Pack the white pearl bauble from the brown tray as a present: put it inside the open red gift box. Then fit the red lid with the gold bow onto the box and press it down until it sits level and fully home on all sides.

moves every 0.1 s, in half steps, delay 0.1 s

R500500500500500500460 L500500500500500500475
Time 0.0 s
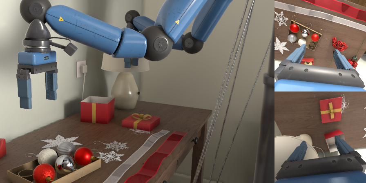C512 R495549643500600500465500406094e562516608 L438549451500600500465500406094e513510473

R504494490503500507460 L499494509501502502500
R510484472507498517460 L495486526500504504500
R524470447508496525500 L492476549499510507500
R536456423509494527460 L488464572500514511500
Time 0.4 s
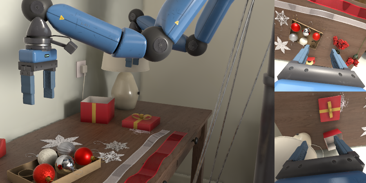C512 R496547638492600503466500406082e566518605 L437547455498600500463499407069e513510474

R542448407509494527466 L485454586500516515500
R545446404506494526500 L482452596500518515500
R538454418504494520500 L481452596499520513500
R526468442503496512500 L481454592497518514500
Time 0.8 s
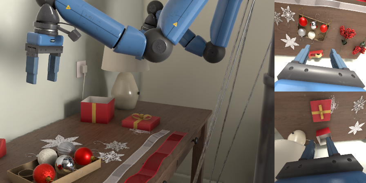C512 R506536619472596508471500404040e583524594 L434538474487599500452494413069e514512481

R514484466502498506500 L482464574498514512500
L487476553499510509500
R499498498 L492484529500506504500
L498494512
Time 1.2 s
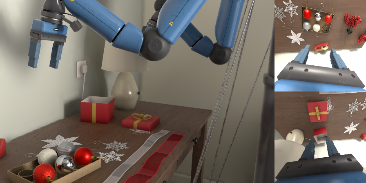C512 R508533613468594509472500404040e590525591 L431530488479598500444488418069e513512488

hold
hold
hold
hold
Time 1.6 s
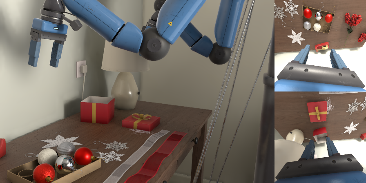C512 R508532613468594509472500404040e589525592 L431530489479598500444488418069e513511488

R500502500
R500506500 L500506500
R500514500e502516499 L502514499e502516499
R500524500e498528501 L502524499e500528500
R502532499e498538501 L500532500e500536500
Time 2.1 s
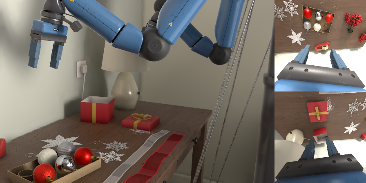C512 R508534613468594509472500404040e590526591 L431532489479598500444488418069e513513488

R500540500e502540499 L497538499e500540500
R500548500e506542498 L500548500e504544499
R500550500e508542499 L500550500e504544500
R500544500e504540499 L500544500e502542499
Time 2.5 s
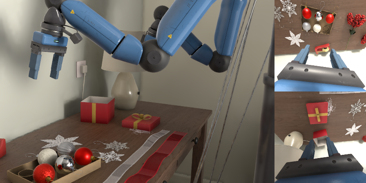C512 R508543613468594509472500404040e590535591 L431541489479598500444488418069e513521488

R500538500e500540500 L502538499e500540500
R500538500e500540500 L502538499e502540499
R502538499e500540500 L500538500e500540500
R502540499e502540499 L500540500e500540500
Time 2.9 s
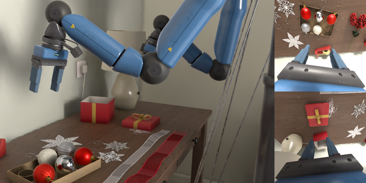C512 R508553613468594509472500404040e590543591 L431550489479598500444488418069e514530488

R500538500e500540500 L500538500e500540500
R500540500e500540500 L500540500e502540499
R500538500e500540500 L500538500e500540500
R500540500e502540499 L502540499e502542499
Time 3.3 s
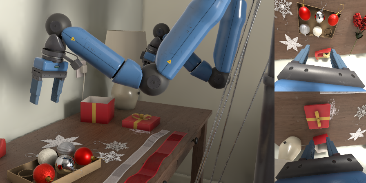C512 R508561613468594509472500404040e590552591 L431559489479598500444488418069e513539488

R500538500e500540500 L500538500e500540500
R500540500e502540499 L500540500e500540500
R500536500e500540500 L501538502e500540500
R500538500e500540500 L501538502e500540500
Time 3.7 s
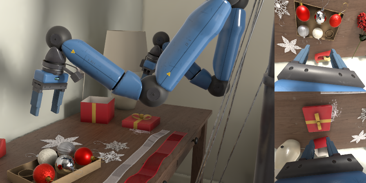C512 R508570613468594509472500404040e591561591 L431568489479598500444488418069e514548488

R500538500e500540500 L500538500e500540500
R500538500e500540500 L500538500e500540500
R500538500e502540499 L500538500e500540500
R502538499e502540499 L500538500e500540500
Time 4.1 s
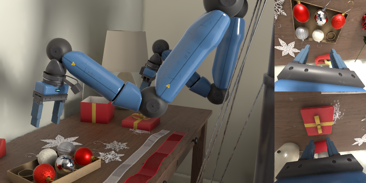C512 R508579613468594509472500404040e590570591 L431577489479598500444488418069e514556488

R503538501e502540499 L502538499e500540500
R500538500e500540500 L502536499e500540500
R500536500e498540501 L500536500e500540500
R500530500e494540502 L500530500e496538500
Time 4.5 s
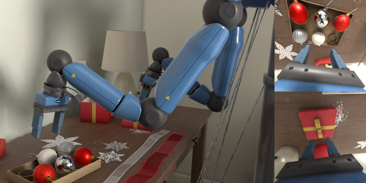C512 R508587613468594509472500404040e590578591 L431585489479598500444488418069e514565488

R500520500e494532502 L500520500e496530500
R500510500e496516501 L500510500e497516499
L500502500
hold
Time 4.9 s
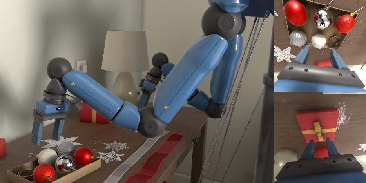C512 R508592613468594509472500404040e589585592 L431590489480598500444488418069e513571488

hold
hold
hold
L500508500
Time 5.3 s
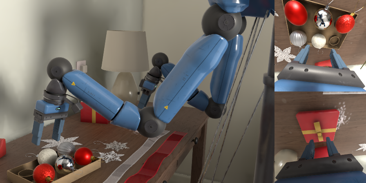C512 R508592613468594509472500404040e589585592 L431590489479598500444488418069e513571488

L500516500501500497500
L502526499500500489500
L504536499500500483500
L504548499500500483500
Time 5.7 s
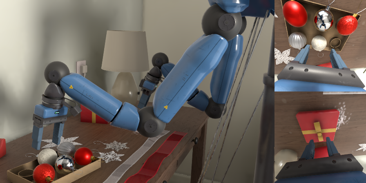C512 R508592613468594509472500404040e589585592 L431594489485599500443491418069e512571488

L504552499500500483500
L504542500500500485500
L504528500501500487500
L504514500499500492500
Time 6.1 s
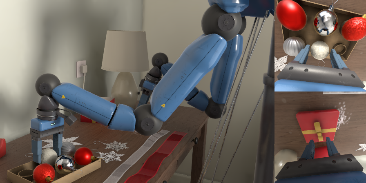C512 R508592613468594509472500404040e589585592 L432604489497600500443499418069e510570488

hold
hold
L500498500500500500488
hold
hold
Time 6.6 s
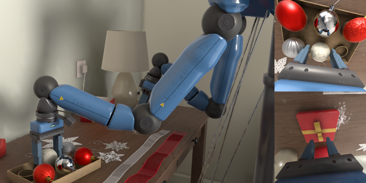C512 R508592613468594509472500404040e589585592 L432605489500600500442500418069e509569488

hold
hold
hold
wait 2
L497484499501500513500
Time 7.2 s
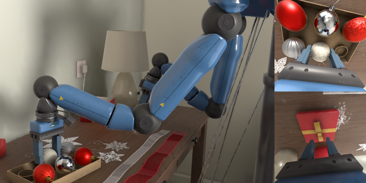C512 R508592613468594509472500404040e589585592 L432605489500600500442500418060e509569488

L494464502501500523500
L496440506500500528500
L496420512501500530500
L498408527506500530500
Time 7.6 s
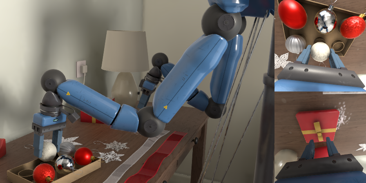C512 R508592613468594509472500404040e589585592 L431598489486599500443492418060e513571488

L502410549507498527500
L512436579510496520500
L519466607515496509500
L523488620518498501500
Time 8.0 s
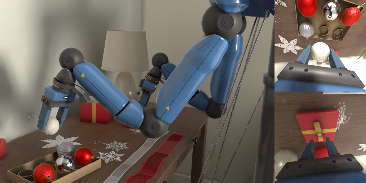C512 R508592613468594509472500404040e589585592 L432580500466594505447485417060e516573492

L526498623516498496500
L528500622514496492500
L528500622514496492500
L527500621512498493500
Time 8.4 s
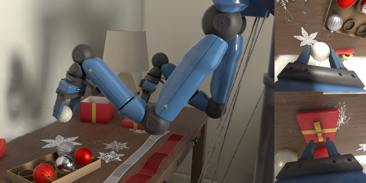C512 R508592613468594509472500404040e589585592 L438579527467593514449495414060e517573501

L527500621511498491500
L527500621509496490500
L527500621509496490500
L529500620508496493500
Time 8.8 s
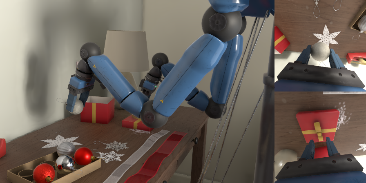C512 R508592613468594509472500404040e589585592 L443579554473594521452505413060e517570511

L529498620506496493500
L527498621506496493500
L526500619504494494500
L526500619502494495500
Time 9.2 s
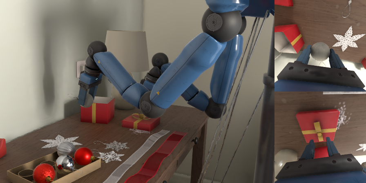C512 R508592613468594509472500404040e589585592 L450579580478594524455512411060e516565524

L526498619502496495500
L526498619502496495500
L526500617502494495500
L524500613501494497500
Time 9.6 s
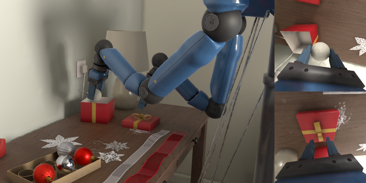C512 R508592613468594509472500404040e589585592 L456579607481595524459515410060e516555538

L520498604502496499500
L515498580504496500500
L509498555
L504498526
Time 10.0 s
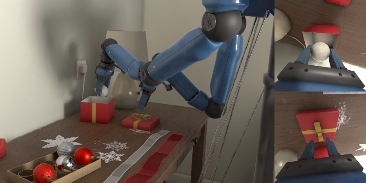C512 R508592613468594509472500404040e589585592 L460579629482595524463516408060e516542551

hold
hold
hold
hold
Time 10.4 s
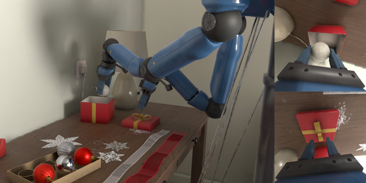C512 R508592613468594509472500404040e589585592 L461579632481595525464517408060e516539553

hold
R504512499499500496500 L498516501
R506528498497498493500 L498536501
R506544498497498486500 L500556500
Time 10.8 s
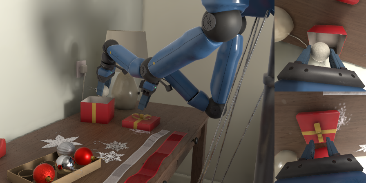C512 R509594612470595508472500404040e589585591 L461582633481595525463517408060e516539553

R504550499496500484500 L500568500
R500542500497500486500 L500574500
R498530501 L500572500
R498516501499500498500 L500558500
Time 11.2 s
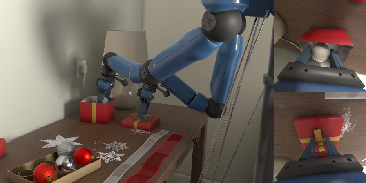C512 R509604612479598506473500404040e589585592 L461597633481595525464517408060e517541552

L502542499
L500530500
L500522500
L500510500
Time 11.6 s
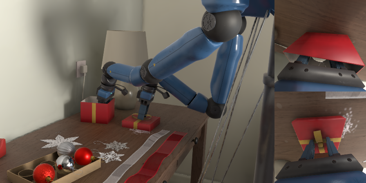C512 R509605613480598506473500404040e589585591 L461606633481595525463517408060e517541552

hold
hold
R502500499500500500472 L500500500500500500511
hold
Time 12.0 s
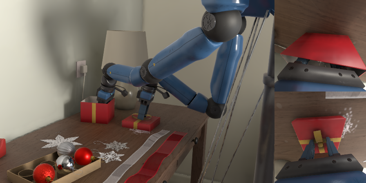C512 R509605613480598506473500404040e589585591 L461607633481595525463517408060e517540552

R500498500
hold
hold
hold
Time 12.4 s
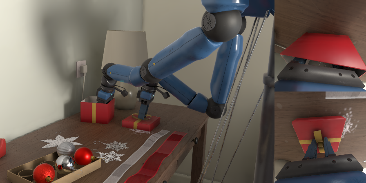C512 R509605613480598506473500404019e589585591 L461607633481595525463517408071e517540553

hold
hold
R500500500500500500494
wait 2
L500480500
L500456500
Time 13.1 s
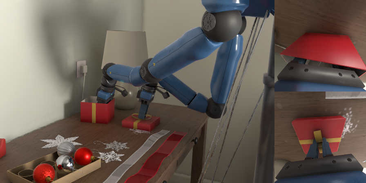C512 R509605613480598506473500404018e589585592 L461607633481595525464517408071e517540553

L502428499
L501404497
L498392486500498500500
R500496500 L495398465497496499500
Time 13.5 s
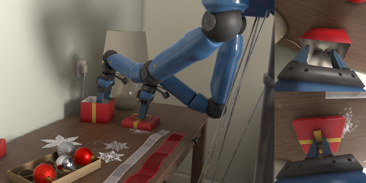C512 R509605613480598506473500404018e589585592 L461589632481595526464517409071e517542552

R496478501501500508500 L487438425495494498500
R488456503505500517500 L481478389494492496500
R470434510506496521500 L479498373494492496500
R452416515505494522500 L478500371494492496500
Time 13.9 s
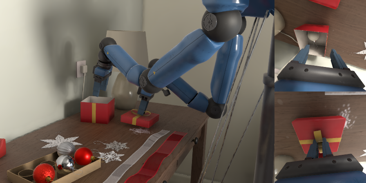C512 R507599613471596508473500404018e590585591 L458578614481596522468515406071e516549545

R442408521505494522500 L480504375492492497500
R435412526506494521500 L481504385492492497500
R426426530504492516500 L486502411495492498500
R414442533502488510500 L491502439
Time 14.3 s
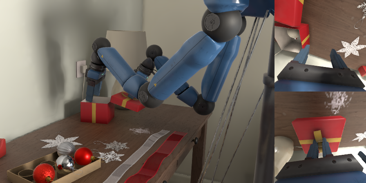C512 R494580618456590509478499402018e577583595 L454578588482597517474512404071e515559532

R403468537499486498500 L495502467497498499500
R396492542496486489500
R396502542494488485500
R403506537494488485500
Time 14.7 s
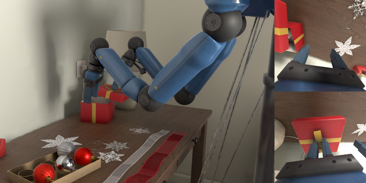C512 R472574627459591503488498401018e556574604 L453578582482597516476511404071e515562528

R427506527493488483500
R454504519494492485500
R478500509496496491500
hold
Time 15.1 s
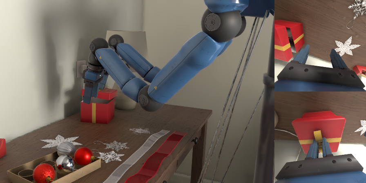C512 R457575632470595496495494400018e540561611 L453578583482597515476511404071e515562528

R502500499
hold
R502502499 L500500500
R500508500
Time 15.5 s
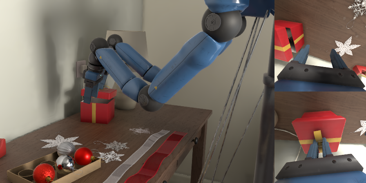C512 R457575632471596495495494400018e539560611 L453578583482597515476511404071e515562528

R500516500
R502518499
R502514499
R499508496
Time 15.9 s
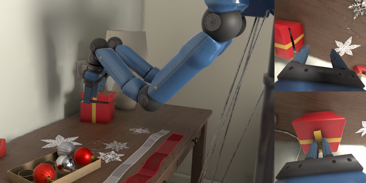C512 R457579632471596495495494400018e540561611 L453578583482597515476511404071e515562528

R494504496
R493502494
R493502494501500497500
R494504496504500494500
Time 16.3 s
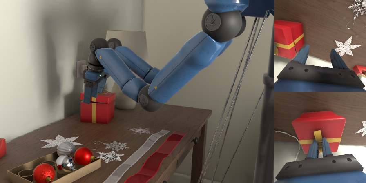C512 R456580631471596495495494400018e540561610 L453578583482597516476511404071e515562528

R497506497505500491500
R497510497505500491500
R497512497506500493500
R499518498505500496500
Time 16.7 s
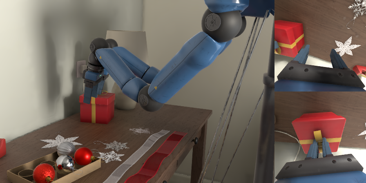C512 R455582631477597499495498400018e538559609 L453578583482597516476511404071e515562528

R500522500
R500524500
R500522500
R502522499
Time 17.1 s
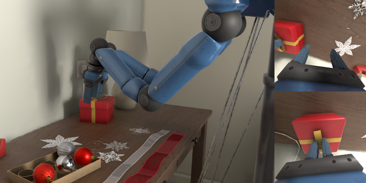C512 R455587631478598501495500400018e538560608 L453578583482597515476511404071e515562528

R502522499
R502522499
R500522500
hold
